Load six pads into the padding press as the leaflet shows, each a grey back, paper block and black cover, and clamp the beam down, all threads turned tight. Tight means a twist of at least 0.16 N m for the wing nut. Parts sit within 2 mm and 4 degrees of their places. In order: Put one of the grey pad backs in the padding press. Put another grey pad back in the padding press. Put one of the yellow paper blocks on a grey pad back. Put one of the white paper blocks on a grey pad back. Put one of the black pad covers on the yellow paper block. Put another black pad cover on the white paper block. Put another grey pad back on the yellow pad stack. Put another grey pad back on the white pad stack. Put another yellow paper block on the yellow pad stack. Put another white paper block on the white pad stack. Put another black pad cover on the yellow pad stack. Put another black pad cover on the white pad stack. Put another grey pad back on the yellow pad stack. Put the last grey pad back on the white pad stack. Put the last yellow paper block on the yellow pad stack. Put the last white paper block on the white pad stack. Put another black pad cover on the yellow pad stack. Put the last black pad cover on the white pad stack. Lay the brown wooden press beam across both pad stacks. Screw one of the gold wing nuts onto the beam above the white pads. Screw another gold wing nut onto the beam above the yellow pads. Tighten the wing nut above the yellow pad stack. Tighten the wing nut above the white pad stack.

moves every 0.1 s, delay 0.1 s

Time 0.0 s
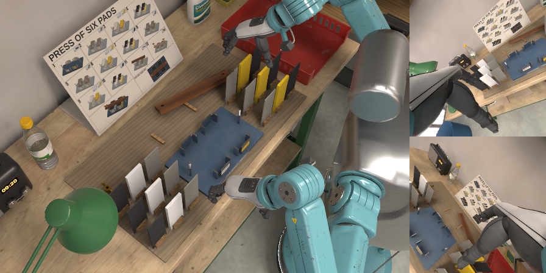C556 R532713458500600500407500538096t515488623i521606624m504606625e595692504 L526728362500600500593500462096t515512623i521394624m504394625e569730303

hold
R500498500 L501498500
R501492499e493501501 L501492499e505490498
R502484499e490499501 L502485499e510481497
R502478499500500501500e491494498 L502478499500500501500e513472497
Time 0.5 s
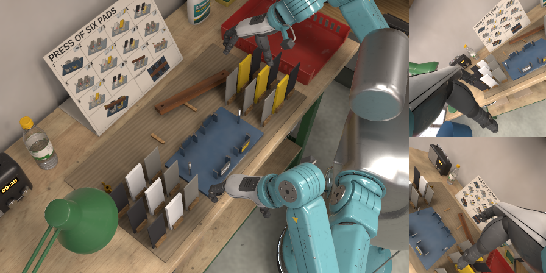C556 R532710458500600500407500538096t515488623i521606624m504606625e594692503 L526726361500600500593500462096t515512623i521394624m504394625e569728303

R502474499e493491494 L501474500e515467498
R500476500e496489494 L500475500e513469498
R500479500e497488495 L500479500e510473498
R500480500e498487496 L500481500e509475498
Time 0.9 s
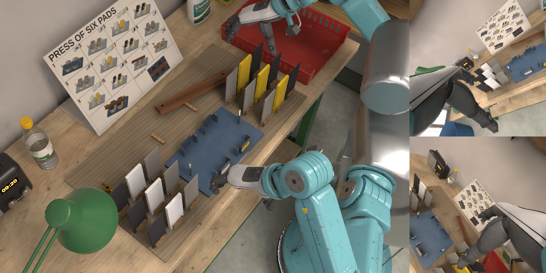C556 R532700458499600500407499538096t515488623i521606624m504606625e592688502 L527716361499600500593501462096t515512623i521394624m504394625e575715303

R500480500e499486495 L500480500e509474498
R500482500e499487496 L500481500e508475498
R499482500e499487496 L499481501e508475498
R499480500e499486495 L499480500e508474499
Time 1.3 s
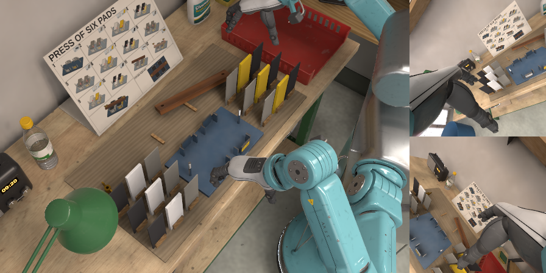C556 R533692458499600500407499538096t515488623i521606624m504606625e591683500 L527707361499600500592501462096t515512623i521394624m504394625e579704302

R499481500e499487495 L500481500e508475499
R500482501e498488495 L500482500e507476499
R499483501e497489495 L499482501e506476499
R498484501e496490495 L499483501e506476499
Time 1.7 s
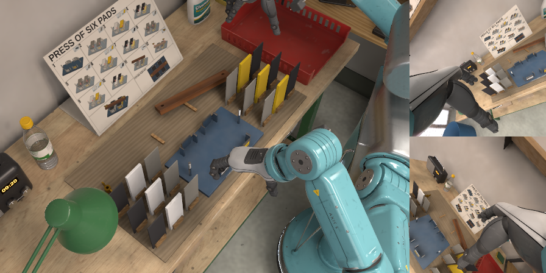C556 R532683458499600500407499538096t515488623i521606624m504606625e591677498 L526699361499600500593501462096t515512623i521394624m504394625e582693302

R499488500500500499500e495493497 L499487500e505479498
R499494500e495497498 L499494500500500499500e503487498
hold
hold
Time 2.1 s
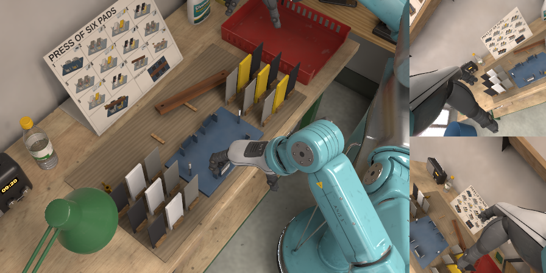C556 R532679458500600500407500538096t515488623i521606624m504606625e589674496 L526695361500600500593500462096t515512623i521394624m504394625e585684302

L499499500
hold
hold
B500501499
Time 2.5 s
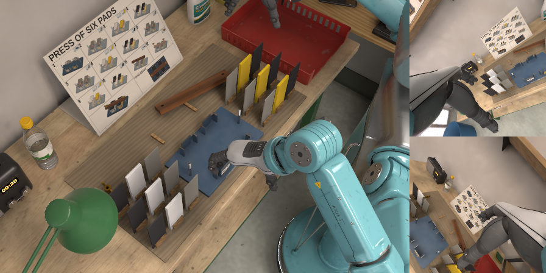C556 R532679458500600500407500538096t515488623i521606624m504606625e589674496 L526695361500600500593500462096t515512623i521394624m504394625e584684302

B498508495
L500500500 B496520489
B493532483
B491543477
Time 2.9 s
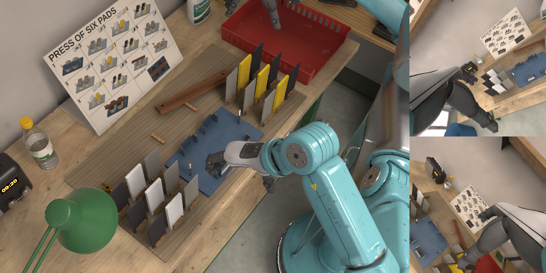C556 R532679456500600499408500540096t515488623i521606624m504606625e589674493 L524694359500600499592500460096t515512623i521394624m504394625e582684299

B490551471
B489557468
B489560466
B489561466
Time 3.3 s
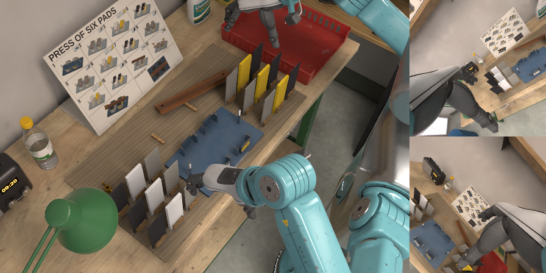C556 R530679442500600500412500548096t515488623i521606624m504606625e591674476 L514695346500600500588500452096t515512623i521394624m504394625e567684282

B489560467
B489555469
R500500501 B491548473
B493539478
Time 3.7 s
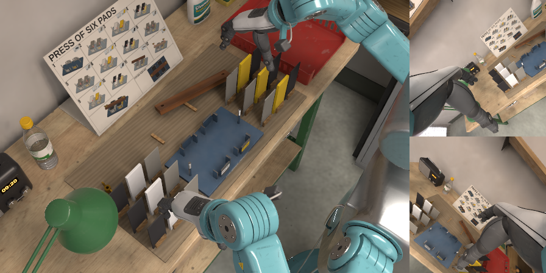C556 R527679426500600500418500557096t515488623i521606624m504606625e592674454 L501695333500600500582500443096t515512623i521394624m504394625e548684264

B494528484
B496516490
hold
hold
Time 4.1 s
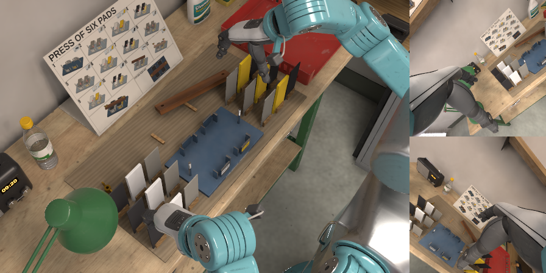C556 R525679420500600500420500560096t515488623i521606624m504606625e591674443 L495695328500600500580500440096t515512623i521394624m504394625e537684256

hold
hold
hold
hold
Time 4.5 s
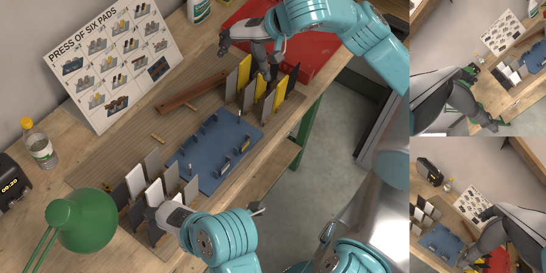C556 R526679421500600500420500560096t515488623i521606624m504606625e591674443 L496695329500600500580500440096t515512623i521394624m504394625e537684256

hold
hold
hold
hold
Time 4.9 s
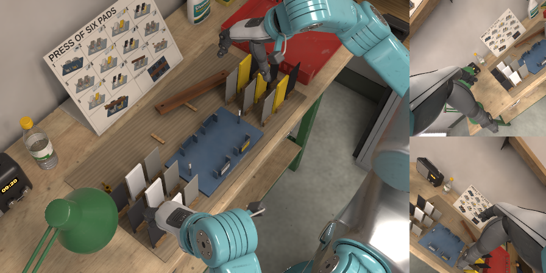C556 R526679421500600500420500560096t515488623i521606624m504606625e591674443 L496695329500600500580500440096t515512623i521394624m504394625e537684256

Li499500500m500510500
Li497500500m500534493
Li495500500m501554471
Li495500500m502547457
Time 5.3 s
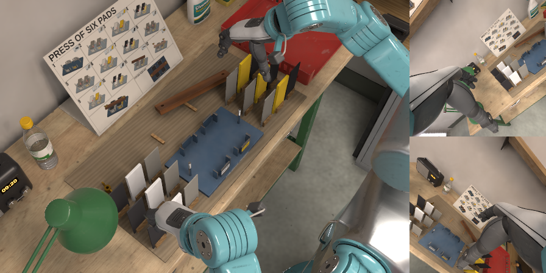C556 R526679421500600500420500560096t515488623i521606624m504606625e591674443 L496695329500600500580500440090t515512623i519394624m504419621e537684256

Lm502525463
hold
Lm500502493
Lm500500495
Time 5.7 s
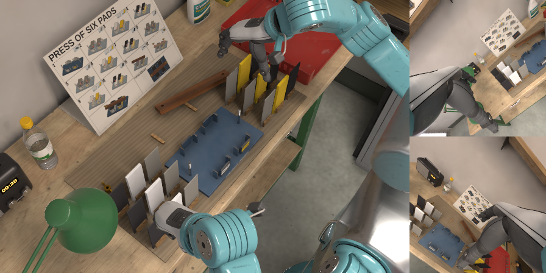C556 R526679421500600500420500560096t515488623i521606624m504606625e591674443 L496695329500600500580500440072t515512623i515395624m506456579e537684256

hold
Ri499500500m500496500
Ri497500500m500476497
Ri496500500m501450480
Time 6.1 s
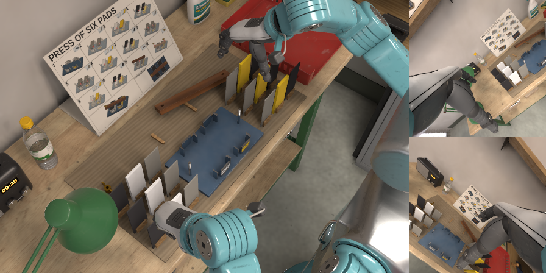C556 R526679421500600500420500560096t515488623i521606624m504603625e591674443 L496695329500600500580500440072t515512623i515395624m506456575e537684256

Ri495500500m502446456
Rm501467457
Rm501489475
hold
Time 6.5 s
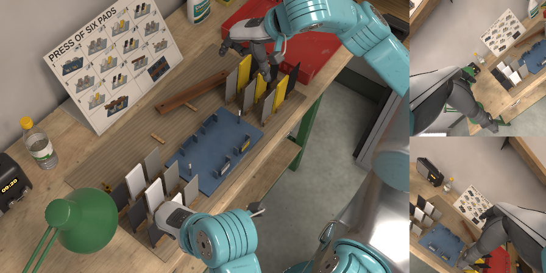C556 R526679421500600500420500560072t515488623i515605624m506545581e591674443 L496695329500600500580500440072t515512623i515395624m506456575e537684256

Rm501499495
hold
Rm500500497
hold
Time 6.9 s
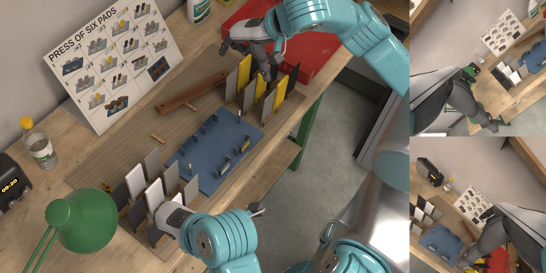C556 R526679421500600500420500560072t515488623i515605624m506544574e591674443 L496695329500600500580500440072t515512623i515395624m506456575e537684256

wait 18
R500506503499497500500t500504501i500490502e504502508 L500505502499504500500t500496501i500510502
R500513508497493500500t500510502i500485502e509506519 L499512505499509500500t500490502i500515502
R499524516493487501500t500511501i500485501e517513534 L499523510498517501500t500489501i500515501
R499535522490480501500t500513500i500489500e523521544 L498531514497523501500t500487500i500511500
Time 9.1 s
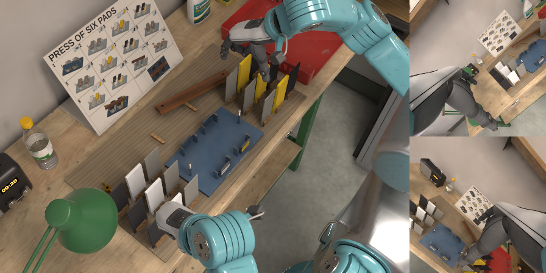C556 R526682422500600498417501556062t515492624i515596626m506544574e592675447 L496697330500600499576499435063t515508624i515404626m506456575e536686256

R500545526489476502500t500510500i500496500e524535548 L499537516497527502500t500490500i500504500
R502550528488474503500t500509500i500496500e524551547 L499539517498529503500t500491500i500504500
R508555527489473506500t500506500i500491500m500500499e525566544 L500541518500530504500t500494500i500509500m500501498e491518503
R513558526491474510500t499500500i500499500m500499500 L500541519501530505500t500500499i500501500m500501499e486531505
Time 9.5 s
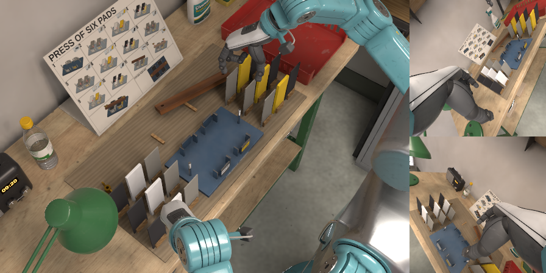C556 R525699432501599483404505526043t515506625i515586626m506544574e601689466 L495712336496600496547498412044t515494625i515414626m506456575e529697257

R519559523494476513500t500502500i500497500m500499500 L502540520504529507500t500498500i500503500e484540507
R523560519497477515500t500501500i500503500m500500501 L502543521506528507500t500499500i500497500
R527559514501479518500 L504542523507527509500e493537505
R529558511504481520500 L505543525509526511500e496539505
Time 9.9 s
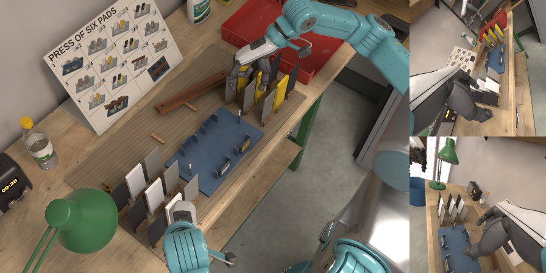C556 R532724441492596473401489490038t515509625i515582626m506543574e617718481 L494729345486599504505504400038t515491624i515418626m506457574e523711258

R530555506508483520500 L506543526511524513500e499546507
R529551502512484521500 L507543527513522515500
R526544499515487521500 L508542529514520517500
R523538498517489521500 L508540530515518518500
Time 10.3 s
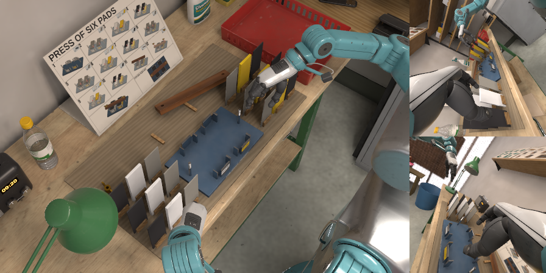C556 R543747445469592478415463463039t515510625i515584626m506544575e643737483 L496748357473593525468516407039t515490624i515416626m506457574e523731261

R519532497520491520500 L509538530516515520500
R516527497521493519500 L509537529516511522500
R513523498522495519500 L510533528516507524500
R510520501523497518500 L510530527515503526500
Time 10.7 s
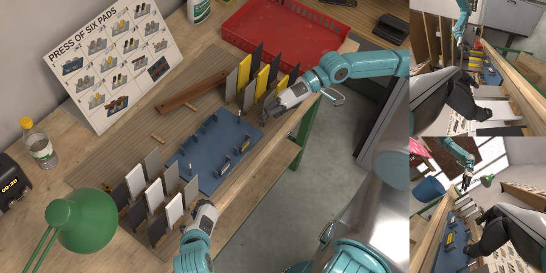C556 R551761445443582496435452441039t515510625i515584626m506544575e661742480 L498764371456574551443521421039t515490624i515416626m506457574e530752266

R508517503524499517500 L510526524514500526500
R507515506525500516500 L510522521513497527500
R506514508526502514500 L511518517511494527500
R506514510526504513500 L511514515509493526500
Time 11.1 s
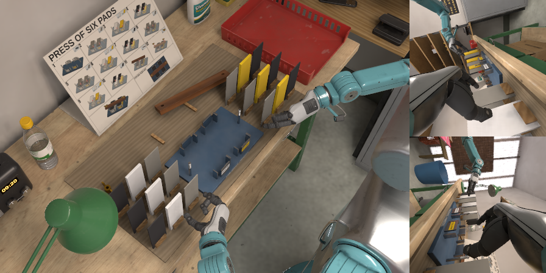C556 R554768447423561519449460424039t515510625i515584626m506544575e671743476 L501774382434541563435512425039t515490624i515416626m506457574e543767270

R506514513526506511500 L505512512506494519500
R507515516527508509500 L498511509503496510500
R508516518527510507500 L497508505501499504500
R507517518526510506500 L498503502
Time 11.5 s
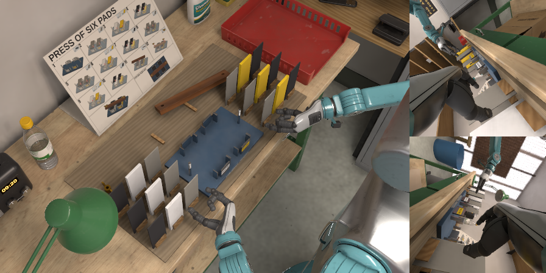C556 R556773453417535543449481416039t515510625i515584626m506544575e678755467 L503778388421515559440501420039t515490624i515416626m506457574e554776275

R503515515519507504500 L500500500500500500500
R498512511510504502500
R497507506504502500500
R498503502
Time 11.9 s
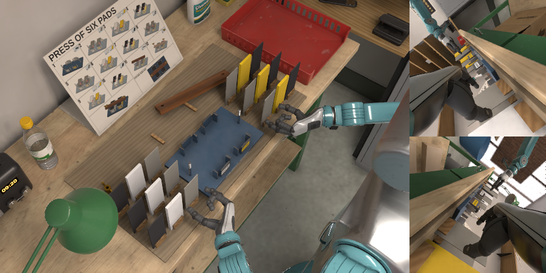C556 R557778461420514558441499419039t515510625i515584626m506544575e681764456 L502779388421514559440500420039t515490624i515416626m506457574e554776275

hold
hold
hold
Re500505494
hold
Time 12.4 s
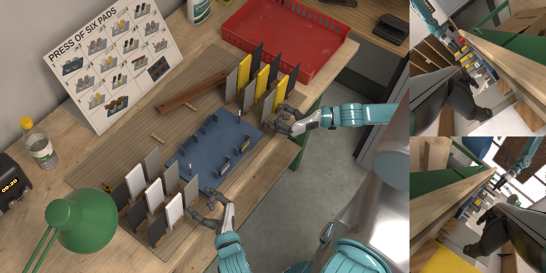C556 R557779461421514559440500420039t515510625i515584626m506544575e681765456 L502779388421514559440500420039t515490624i515416626m506457574e554776275

R500500500e500509489
Re499511487
Re499512485
Re498511485
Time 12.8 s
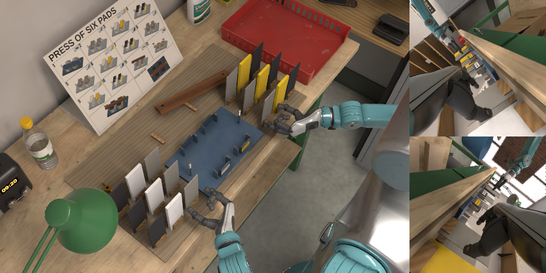C556 R557779461421514559440500420039t515510625i515584626m506544575e681768452 L502779388421514559440500420039t515490624i515416626m506457574e554776275

Re497512483
Re496515479
Re494517475
hold
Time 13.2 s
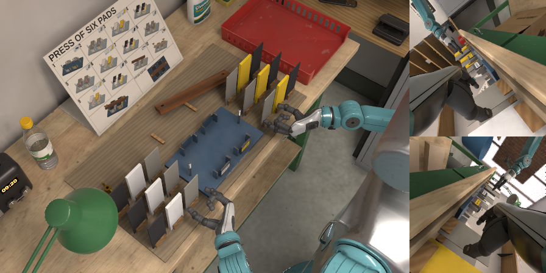C556 R557779461421514559440500420039t515510625i515584626m506544575e680774444 L502779388421514559440500420039t515490624i515416626m506457574e554776275

Re497506490
hold
hold
hold
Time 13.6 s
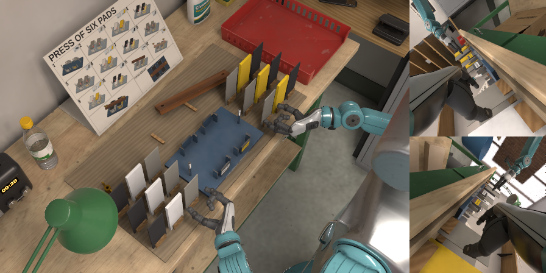C556 R557779461420514559440500420039t515510625i515584626m506544575e678777439 L502779388421514559440500420039t515490624i515416626m506457574e554776275

R497501503499500500500
R494502506
R492502508499500499500
R491501508
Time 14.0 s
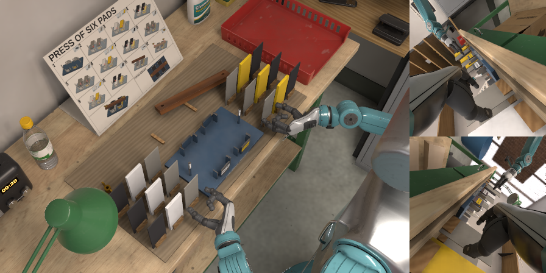C556 R555779463421515559440500420039t515510625i515584626m506544575e677777440 L502779388421514559440500420039t515490624i515416626m506457574e554776275

R491500507
R493500506500499500500
hold
hold
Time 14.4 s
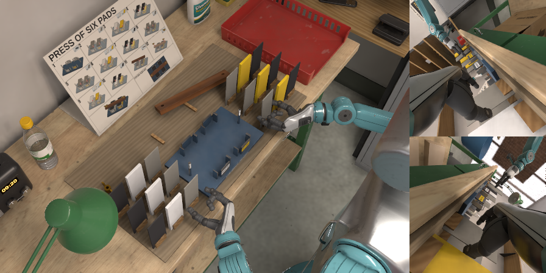C556 R552779465420516558441500419039t515509625i515584626m506544575e674777443 L502779388421514559440500420039t515490624i515416626m506457574e554776275

hold
R500500500t500504500i500496500
hold
Rt500504500i500496500
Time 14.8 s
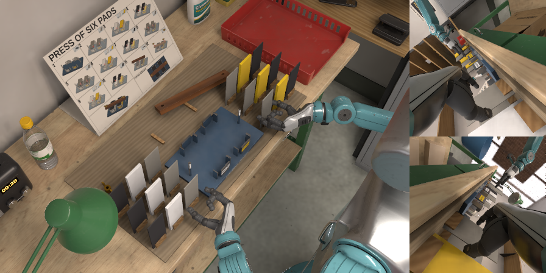C556 R552779465420516558441500419036t515511625i515582626m506544575e673777444 L502779388421514559440500420039t515490624i515416626m506457574e554776275

Rt500504500i500495500
Rt500501500i500498500m500500499
Rt500503499i500496499m500500497
hold
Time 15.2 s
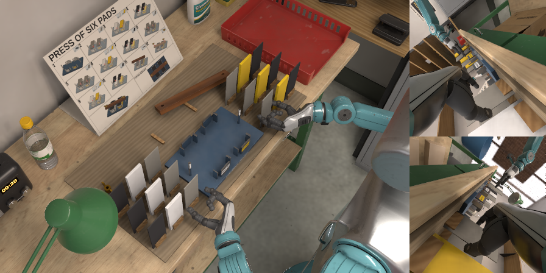C556 R552779465420516558441500419034t515512625i515580626m506544574e673777444 L502779388421514559440500420039t515490624i515416626m506457574e554776275

Rt500506500i500495500m500500497
Rm500500497
Ri501495500m500500497
Rm500500497
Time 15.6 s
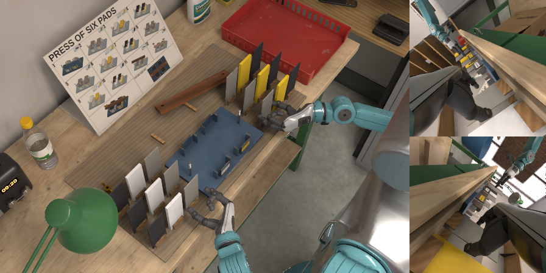C556 R552779465420516558441500419033t515513625i515579626m506544570e673777444 L502779388421514559440500420039t515490624i515416626m506457574e554776275

R500499500
R500493500
R499486500
R499477499498500498500
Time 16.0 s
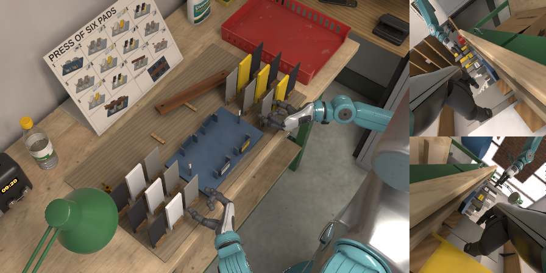C556 R552777465420516558441500419033t515513625i515579626m506544568e673777444 L502779388421514559440500420039t515490624i515416626m506457574e554776275

R499473497496500496500
R497478495493500491500
R496486494491501487500e472507505
R496489493489501486500e469504509
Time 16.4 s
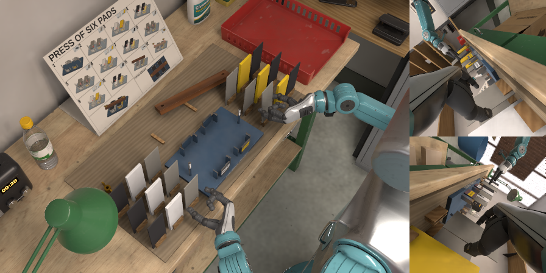C556 R551769464422527557441500419033t515513625i515579626m506544568e668779444 L502779388421514559440500420039t515490624i515416626m506457574e554776275

R496490493488501486500e469499516
R496490493488500486500e468495520
R495491493488500485500
R494492493488500485500
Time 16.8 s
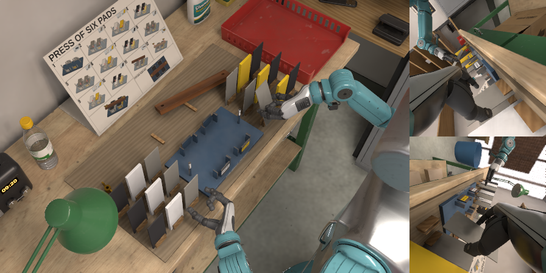C556 R550765460431552551440499420033t515513625i515579626m506544568e654780449 L502779388421514559440500420039t515490624i515416626m506457574e554776275

R494492493488500485500
R492493494488500486500
R490495494489500486500
R487498493489500486500
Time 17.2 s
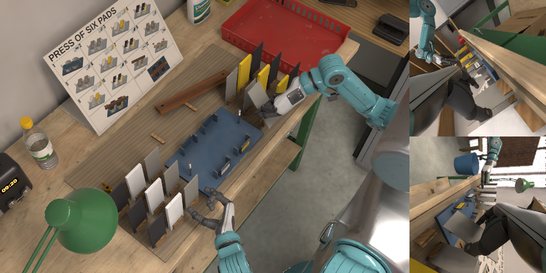C556 R547763457445573541440500420033t515513625i515579626m506544568e640774457 L502779388421514559440500420039t515490624i515416626m506457574e554776275

R484500494488500486500
R482501494488500485500
R481502494488500485500e464486500
R481503494488500486500
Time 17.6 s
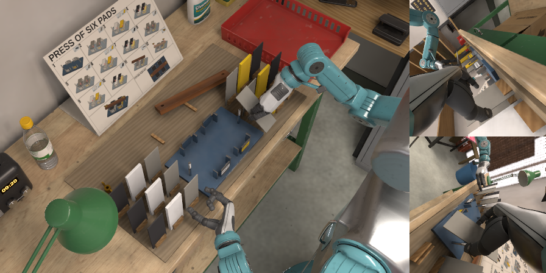C556 R541764454464589528440500420033t515513625i515579626m506544568e625768460 L502779388421514559440500420039t515490624i515416626m506457574e554776275

R481503494488500486500
R480504495489500486500
R480504495489500487500e473480500
R478508495488500487500e476478503
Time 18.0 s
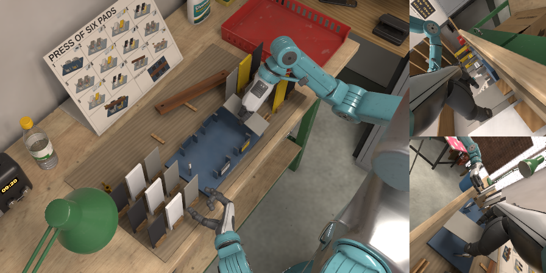C556 R534766450484598512440500420033t515513625i515579626m506544568e611761459 L502779388421514559440500420039t515490624i515416626m506457574e554776275

R475513497488500487500e476475502
R472520500489500488500e475473500
R471524502490501490500e474471497
R478522503492501493500t502505499e478477494
